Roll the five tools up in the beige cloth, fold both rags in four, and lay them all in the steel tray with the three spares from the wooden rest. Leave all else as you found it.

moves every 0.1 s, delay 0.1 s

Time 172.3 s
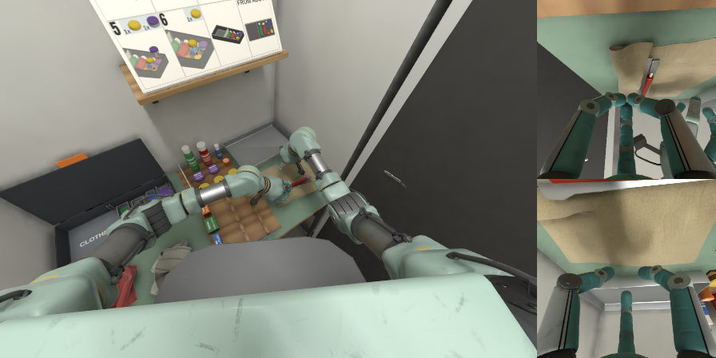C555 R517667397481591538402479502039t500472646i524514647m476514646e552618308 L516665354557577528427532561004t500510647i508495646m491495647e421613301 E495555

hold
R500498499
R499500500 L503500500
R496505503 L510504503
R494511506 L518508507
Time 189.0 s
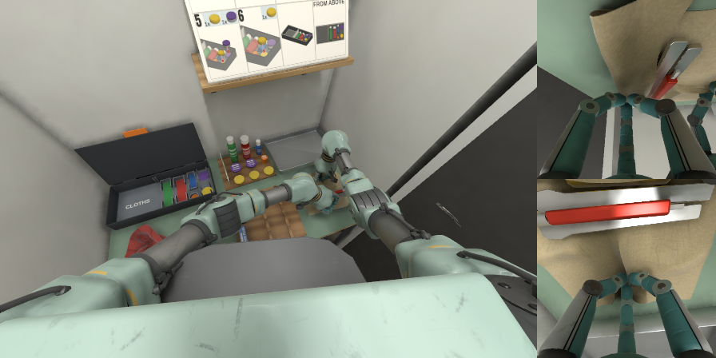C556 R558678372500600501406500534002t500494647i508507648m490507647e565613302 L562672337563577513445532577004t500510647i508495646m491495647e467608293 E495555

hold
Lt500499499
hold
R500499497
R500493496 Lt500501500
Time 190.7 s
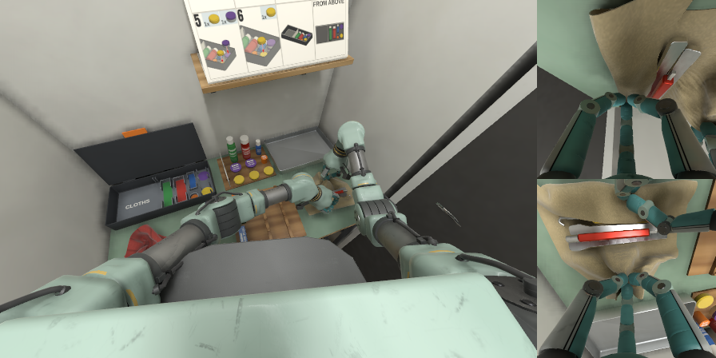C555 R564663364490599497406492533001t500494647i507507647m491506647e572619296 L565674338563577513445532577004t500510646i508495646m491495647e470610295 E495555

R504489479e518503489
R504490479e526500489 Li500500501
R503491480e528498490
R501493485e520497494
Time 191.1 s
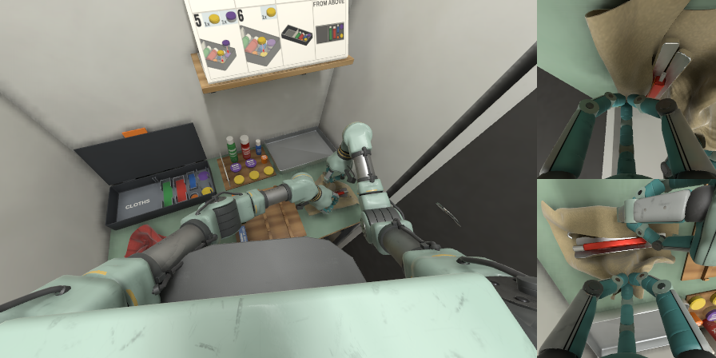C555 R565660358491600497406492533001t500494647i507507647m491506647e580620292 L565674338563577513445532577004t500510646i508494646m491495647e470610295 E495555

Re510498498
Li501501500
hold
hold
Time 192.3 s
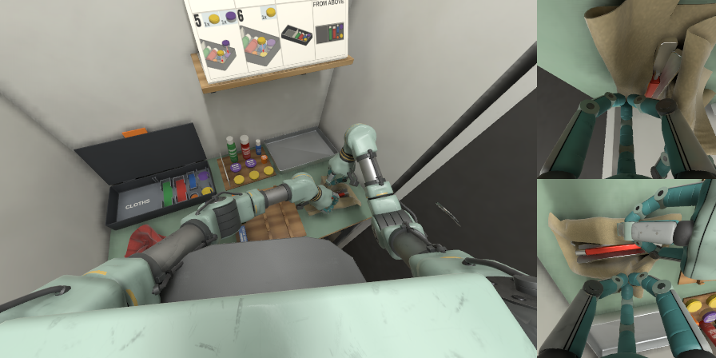C555 R565659356490599497406492533001t500494647i507507647m491506647e582620291 L565674338563577513445532577004t500510646i508494647m491495647e470610295 E495555

hold
Li502503500
hold
hold
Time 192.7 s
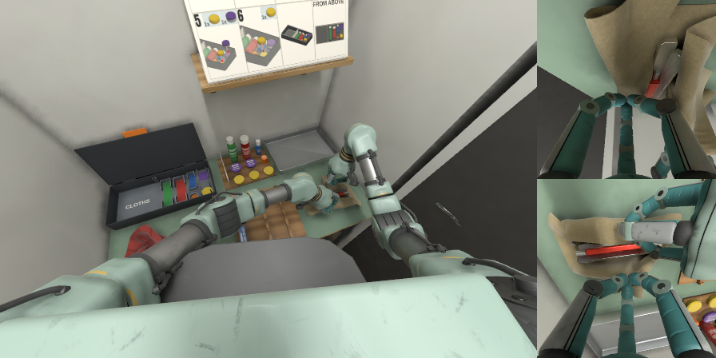C555 R565659356490599497406492533001t500494647i507507647m491506647e582620291 L565674338563577513445532577004t500510646i508495647m491495647e470610295 E495555

Li502502500
hold
hold
Li502502500
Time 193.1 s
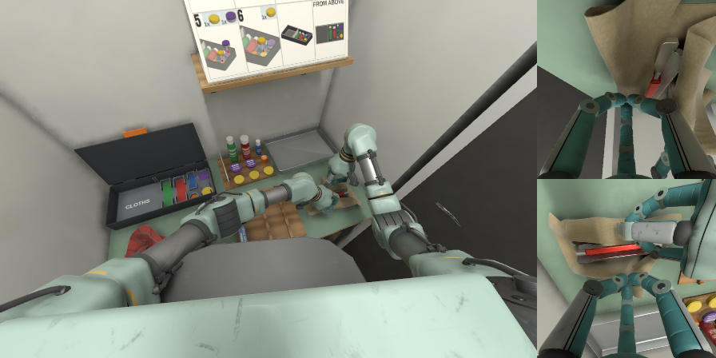C555 R565659356490599497406492533001t500494647i507507647m491506647e582620291 L565674338563577513445532577004t500510646i508495646m491495647e470610295 E495555

hold
hold
hold
hold
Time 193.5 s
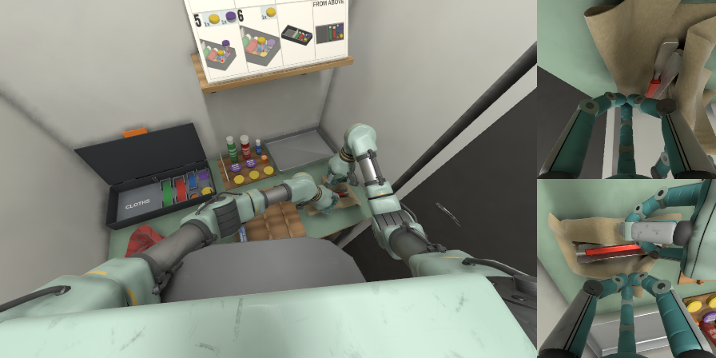C555 R565659356490599497406492533001t500494647i507507647m491506647e582620291 L565674338563577513445532577004t500510646i509495646m491495647e470610295 E495555

hold
hold
hold
hold
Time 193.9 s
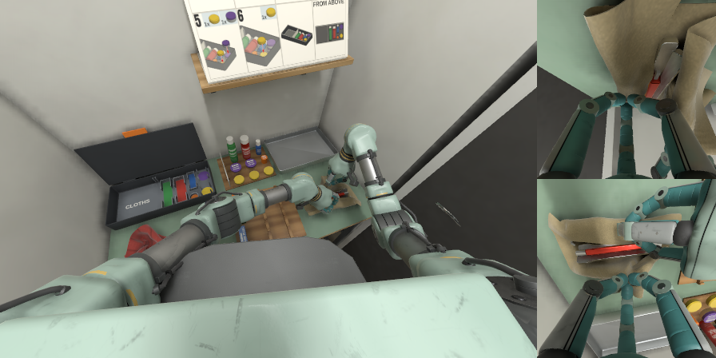C555 R565659356490599497406492533001t500494647i507507647m491506647e582620291 L565674338563577513445532577004t500510646i509495646m491495647e470610295 E495555

Li502501501
hold
hold
hold
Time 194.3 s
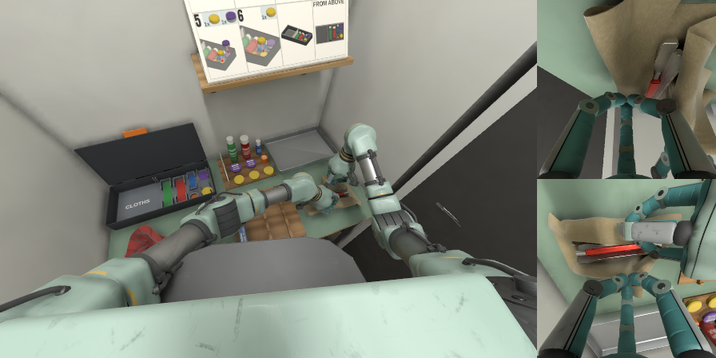C555 R565659356490599497406492533001t500494647i507507647m491506647e582620291 L565674338563577513445532577004t500510646i509495646m491495647e470610295 E495555

hold
Li501502501
hold
hold
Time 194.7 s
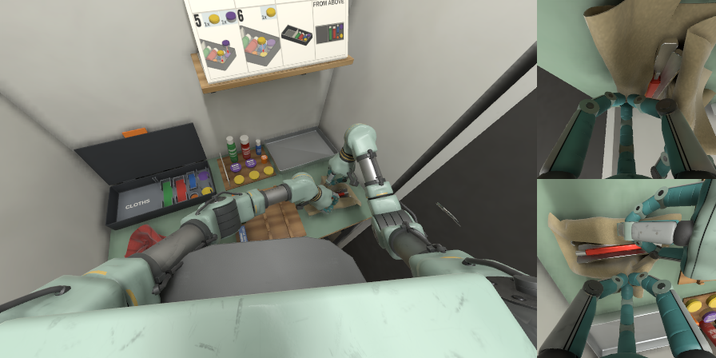C555 R565659356490599497406492533001t500494647i507507647m491506647e582620291 L565674338563577513445532577004t500510646i509495647m491495647e470610295 E495555

hold
R500496497
R500494495e510495501 Li502501500
R501492493e515493500
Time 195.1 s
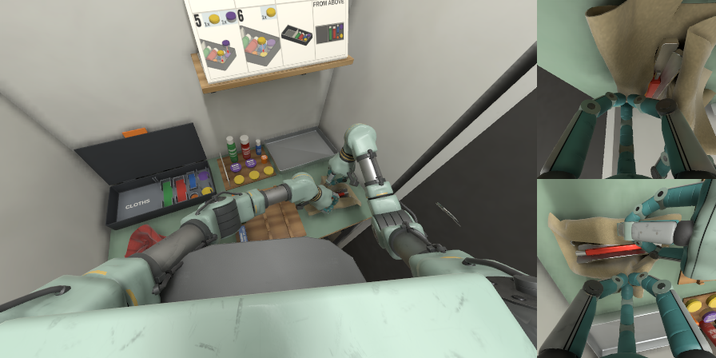C555 R565659356490599497406492533001t500494647i507507647m491506647e583620290 L565674338563577513445532577004t500510646i508495647m491495647e470610296 E495555

R501491492e517492500
R501492492e515493499
R500493492e514493499
R500494492e514493499 Li502502500
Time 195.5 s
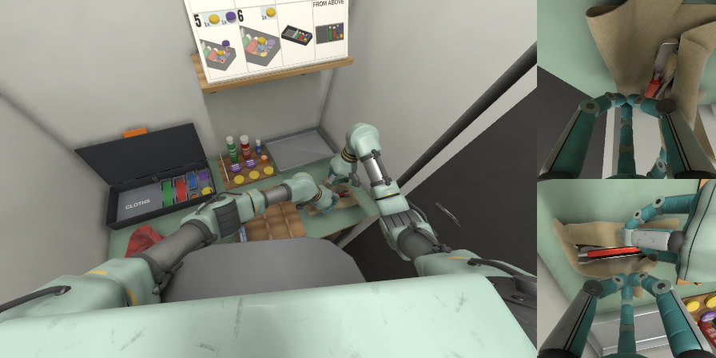C555 R566657354490600497406492533001t500494647i507507647m491506647e589618289 L565674338563577513445532577004t500510646i509495647m491495647e470610295 E495555

R500494492e513494499
Re509495500
hold
Lt500500501
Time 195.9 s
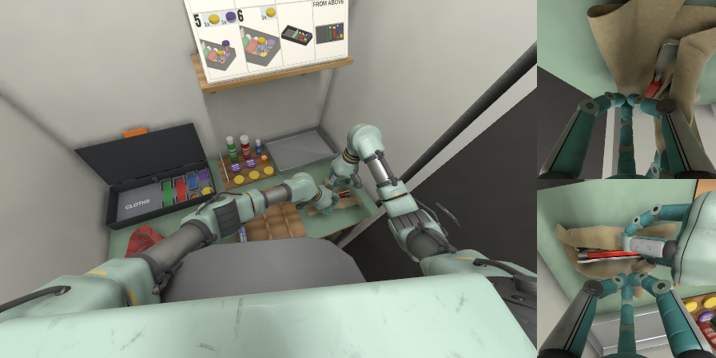C555 R566656352490599497406492533001t500494647i507507647m491506647e593616289 L565674338563577513445532577005t500510646i509495647m491495647e470610295 E495555

hold
hold
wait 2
Li501502500
R499497498
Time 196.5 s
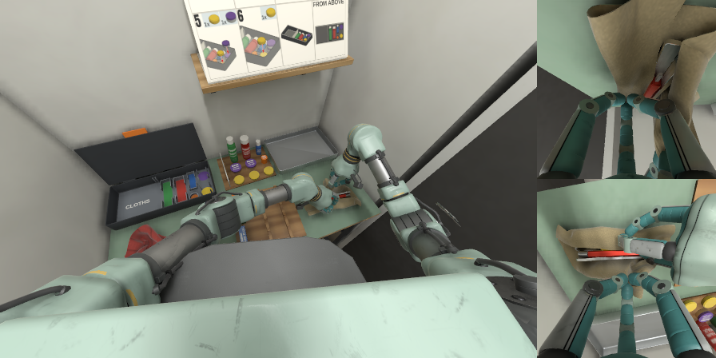C555 R566656352490599497406492533001t500494647i507507647m491506647e593616289 L565674338563577513445532577004t500510647i509495647m491495647e470610295 E495555

hold
hold
hold
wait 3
Li500503500
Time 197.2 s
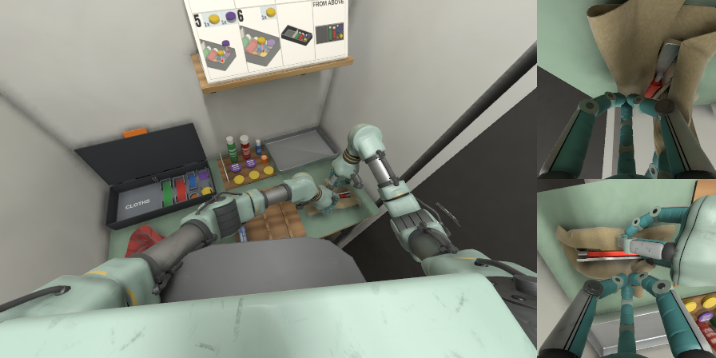C555 R566656351490599497406492533001t500494647i507507647m491506647e593616289 L565674338563577513445532577004t500510647i509495647m491495647e470610295 E495555

Lt500501500
hold
hold
Li501502500
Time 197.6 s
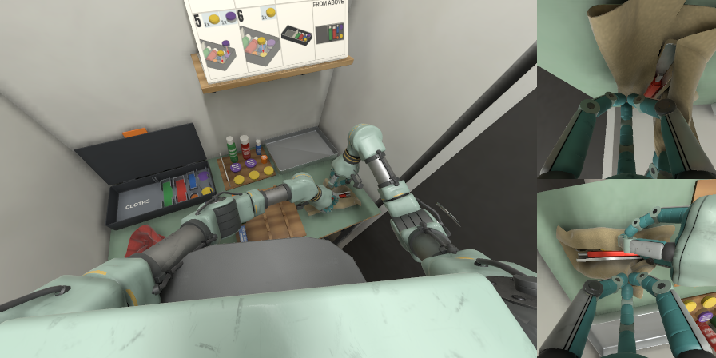C555 R566656351490599497406492533001t500494647i507507647m491506647e593616289 L565674338563577513445532577004t500510647i508495647m491495647e470610295 E495555

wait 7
Li501501500
Lt500499500
hold
hold
hold
Lt500501500
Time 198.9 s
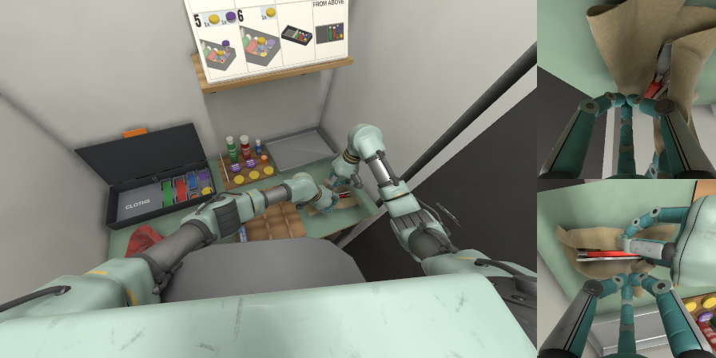C555 R566656351490599497406492533001t500494647i507507647m491506647e593616289 L565674338563577513445532577004t500509646i509495647m491495647e470610295 E495555

hold
hold
Lt500501500
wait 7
Lt500500501
hold
hold
hold
Lt500501500i501502500
hold
hold
hold
hold
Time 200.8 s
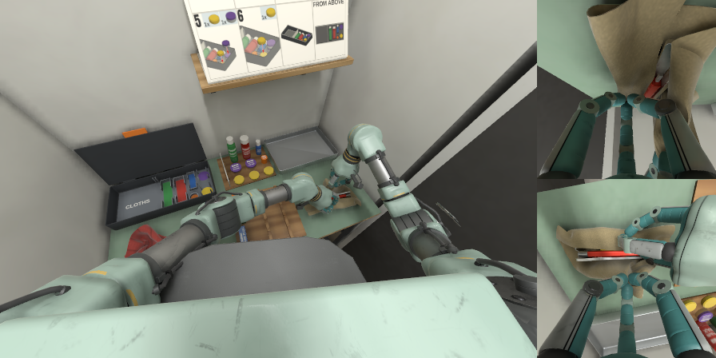C555 R566656351490599497406492533001t500494647i507507647m491506647e593616289 L565674338563577513445532577004t500510647i509495647m491495647e470610295 E495555

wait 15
Li500502500
hold
hold
hold
L497496498
L496493497
L492490495
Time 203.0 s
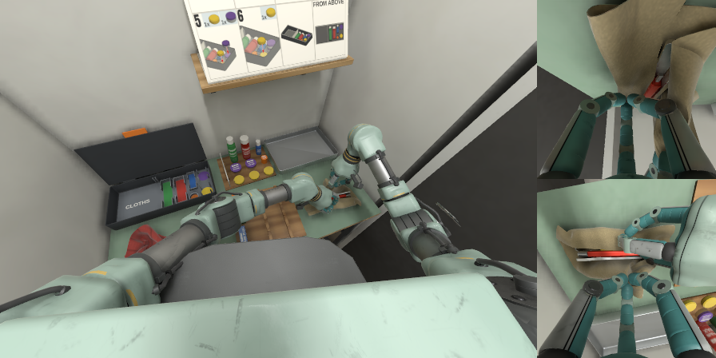C555 R566656351490599497406492533001t500494647i507507647m491506647e593616289 L565674338563577513445532577004t500510647i509495647m491495647e469610295 E495555

L488488493t500503500i503499500m497498500
L480487491i502497500
L473486489i502497500
R500498493504500499500e505503493 L466486488
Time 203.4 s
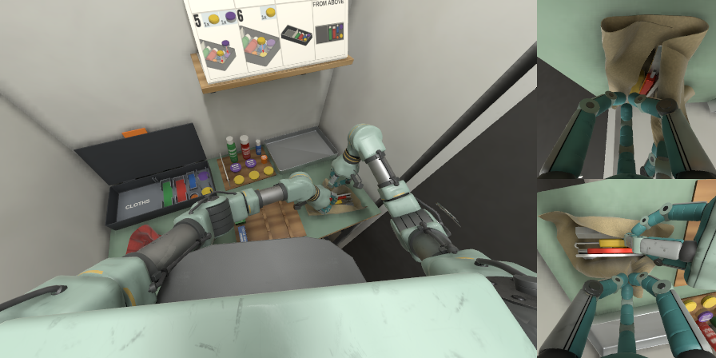C555 R566656351490599497406492533001t500494647i507507647m491506647e593616288 L561670336563577513445532577009t500513647i511495647m489494647e460611297 E495555

R501499488509499498500e513505482 L461486487
R503500483512499497500 L460486487
R504500482514499497500 L461486487t500504500i504498500m497498500
R503500482514500497500 L464486490499500502500t500512500i511494500m490494500
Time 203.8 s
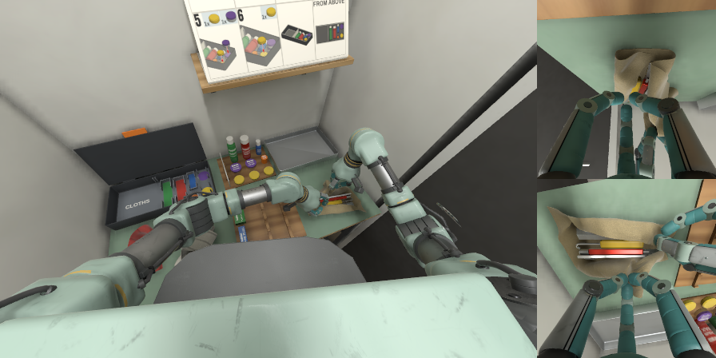C555 R567656349492600504406491532001t500494647i507507647m491506647e597617283 L550667333563577513445532577010t500513647i511494647m488493647e449612297 E495555

R503501482514500497500 L467487493499500504500t500514500i513493500m488493500
R503502482513500499500 L471486497499500506500i510494500
R503505482513500500500 L473487499498500507500
R503507482513500502500 L475487500498500508500
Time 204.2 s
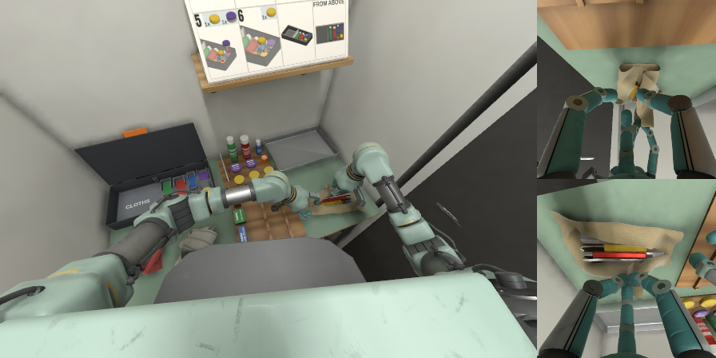C556 R565656343495598520405489530001t500494647i507507648m491506647e597621271 L536661330560579513443530576035t500526647i522488647m478487647e435610296 E495555

R503508482513500502500 L475487500498500508500
R503508482513500503500 L475487500498500508500
R503508483513500503500e497512455 L477487500498500507500
R502509484513500503500e496510456 L483490500499500505500
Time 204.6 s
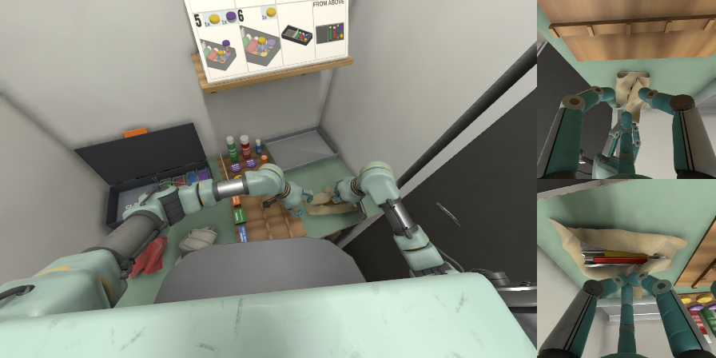C556 R566658338493594534405483528001t500494647i507507648m491506647e598625256 L528658330553584511440527576039t500528647i524486647m476486647e430605300 E495555

R501510486513500502500
R502512487512500502500 L496497499
R502512488512500502500
R502513488512500503500
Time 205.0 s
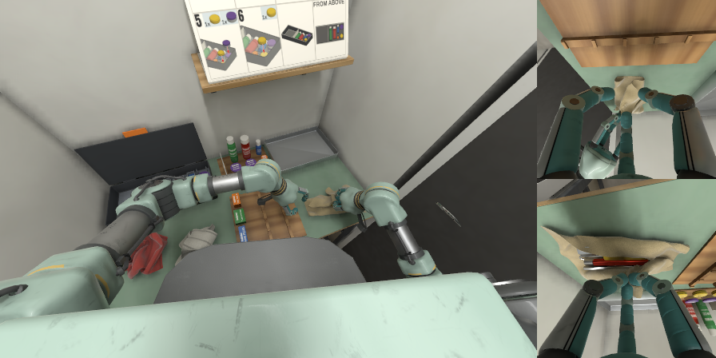C555 R567663333489587548406475524001t500495647i507507648m491506647e596628239 L524656330549587511439525575040t500528647i524486647m476486647e428602302 E495555

R502512489512500502500
R501512490511500502500
R501511493510500502500
R500512494509500502500
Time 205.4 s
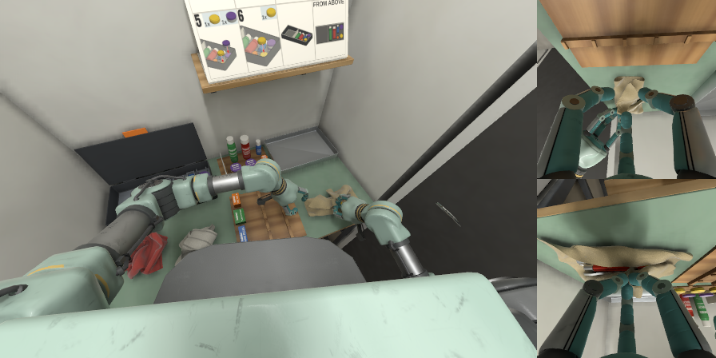C555 R568667331487580559407470520001t500495647i507507648m491506647e595628228 L524656330549587511439525575040t500528647i524486647m476486647e428602302 E495555

R500511495509500501500
R500512494508500501500
R500511495508500501500
R500507496
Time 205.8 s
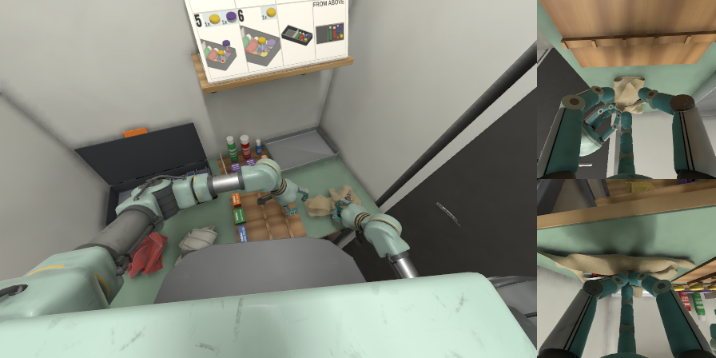C555 R568670330486574566407467518001t500495647i507507648m491506647e593628223 L524656330549587511439525575040t500528647i524486647m476486647e428602302 E495555

R500504497503501501500
hold
hold
R499500499
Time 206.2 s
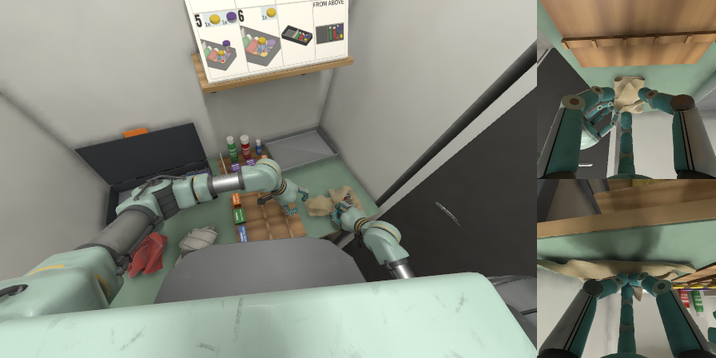C555 R568672329485570570408464516001t500495647i507507647m491506646e592628220 L524656330549587511439525575040t500528647i524486647m476486647e428602302 E495555

hold
hold
hold
L498498499
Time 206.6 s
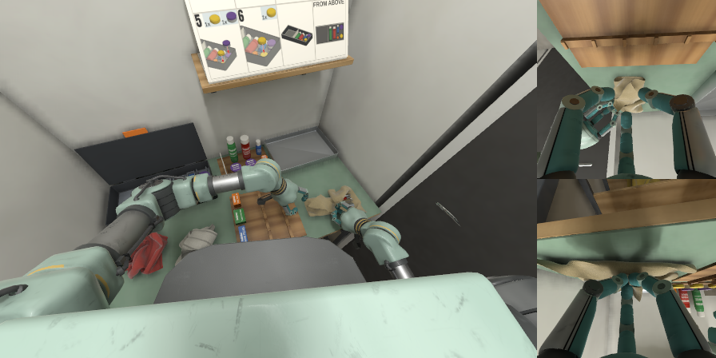C555 R568672329485570570408464516001t500494647i507507647m491506646e592628219 L524656330549587511439525575040t500528647i524486647m476486647e428602302 E495555

hold
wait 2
L506502504502499500500t500502500i502499500m498499500
L513505509504498500500
L519508513506497500500
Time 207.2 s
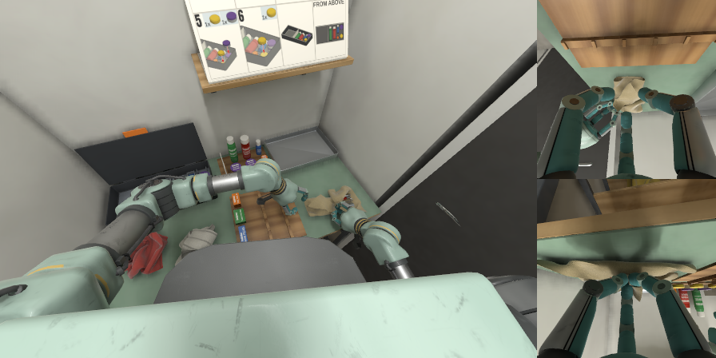C555 R568672329485570570408464516001t500494647i507507647m491506646e592628219 L524656331549587511439525575040t500528647i524486647m476486647e428602302 E495555

L521509515506496500500
L521509516507496500500
L522509516507496500500
L522508516507496500500
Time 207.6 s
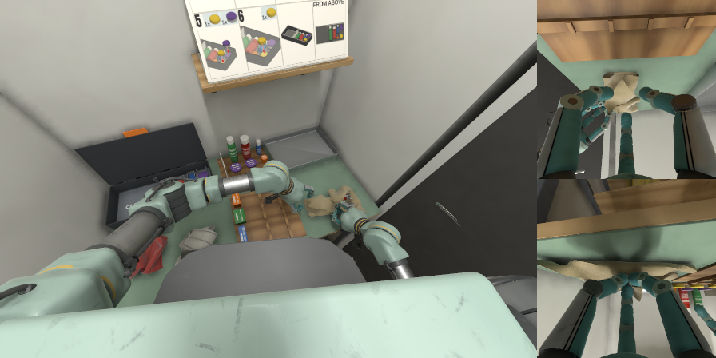C555 R568672329485570570408464517001t500495647i507507647m492506646e592628219 L530659336548586518436520574044t500530647i526485647m474485647e436604301 E495555

L521508516507496500500
L521508516507496500500
L520508515506496500500
L514506511505497500500
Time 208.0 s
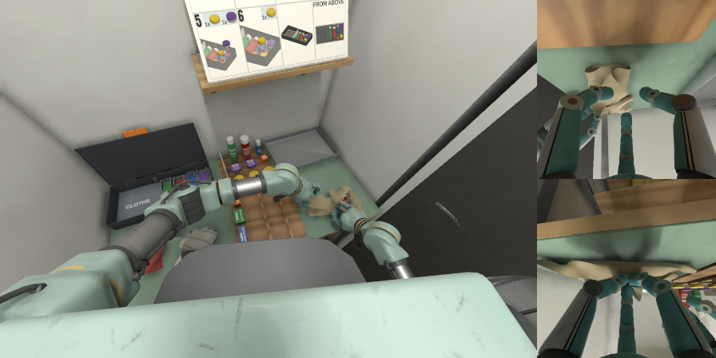C555 R568672329485570570408464517001t500494647i507507647m492506646e592628219 L538662342547584527433514573044t500530647i526485647m474485647e445605300 E495555

hold
hold
L500498499
hold
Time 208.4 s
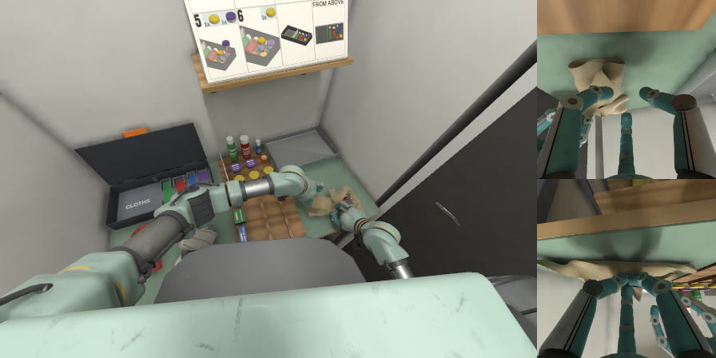C555 R571674331486570570408464517001t500494647i507507647m492506646e594630221 L544665347546583531432511572044t500530647i526485647m474485647e452608302 E495555

hold
R499499498t500520486i476483480m523486482 L489492492498501500500
Rt500507493i489491490m511493491 L478485485496502500500
R499498498t500490498i505500497m496501498 L468479479495503501500
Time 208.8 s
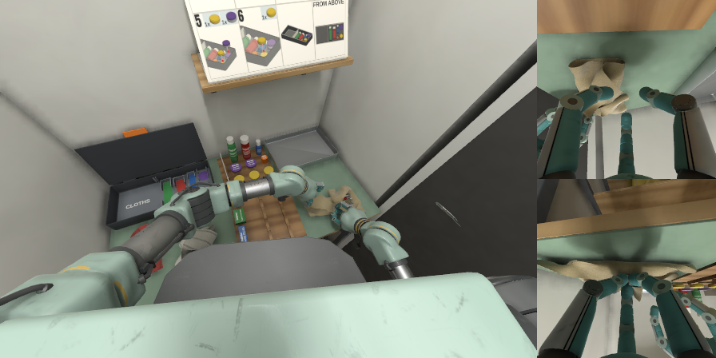C555 R568672329485570570408464517001t500494647i507507647m491506646e592628219 L540663344546583531431512572044t500530647i526485647m474485647e446606300 E495555

R499497498t500485500i511504500m490505501 L465477477495503501500
R499496498t500485501i512506501m489507502 L466477476494503501500
R500496498t500491501i509505502m492506502 L467478477494503501500
R500497498t500498500m497502501 L469481477494504500500
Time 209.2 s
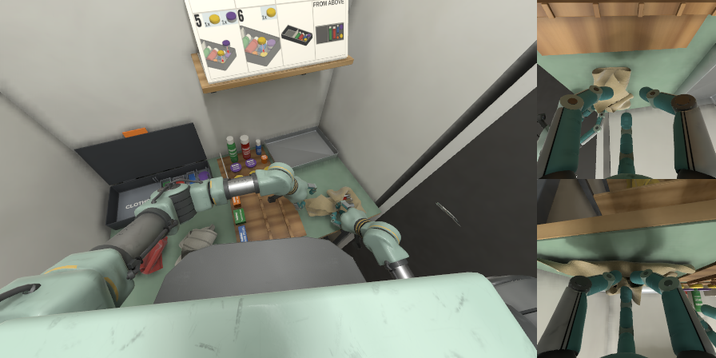C555 R568672329485571569408465517020t500481646i515509646m485508646e592628219 L530657338546585525433515573044t500530647i526485647m474485647e436604301 E495555

R500496498t500497500i504502500m497502500 L471484478495504500500
R500490498497500499500t500494500i506503500m494503500 L472486479495504499500
R499483499494500498500i505503500e505500513 L473487479495503499500
R498478502491499498500e506501522 L473488479494503499500
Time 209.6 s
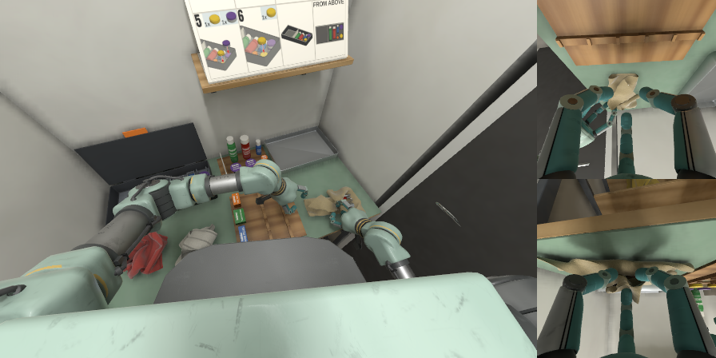C555 R568671328485571569408465517032t500476647i521512647m480512647e593628219 L521652331547586518436519575044t500530647i526485647m474485647e425601302 E495555

R496477506489499498500t500497500i503502500m497502500e506502531 L475489481495503499500
R494479511486500497500t500497500m497502500e506503545 L482492486496502499500
R492482517484500496500i502501500e504503559 L490495492
R490485523482500496500e499502570
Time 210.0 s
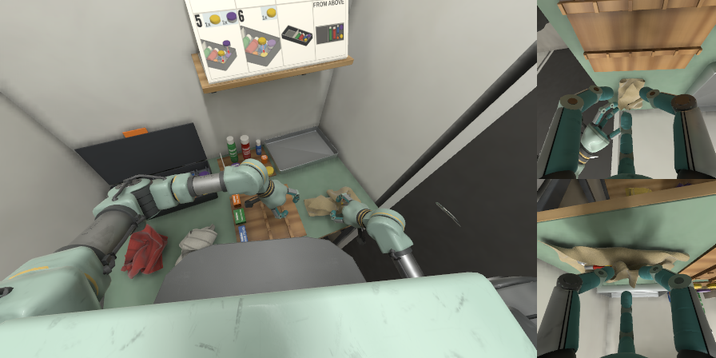C555 R567665330487579560407469520042t500471647i525515647m475514647e595629228 L513649325549587512439524575044t500530647i526485647m474485647e416599301 E495555

R488487528480500495500e493500577
R487489531480500495500e487496580
R485490533480500495500e483492581
R484492534479499495500e478488580
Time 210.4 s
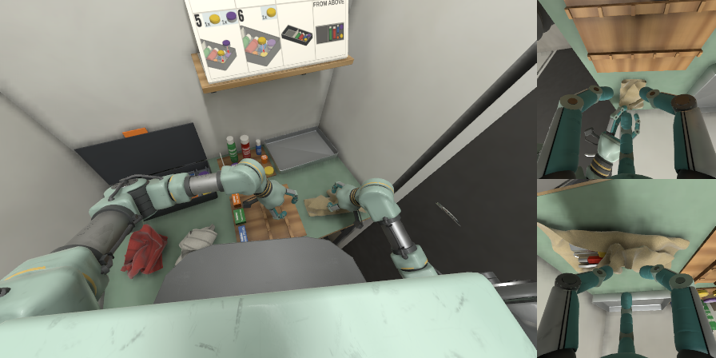C555 R564661338491590542406478526044t500470647i526515647m473515647e593629250 L512648324549587511439525575044t500530647i526485647m474485647e415599300 E495555

R483494536478499495500
R483495537478499494500
R483496536479500495500
R487497526485500496500
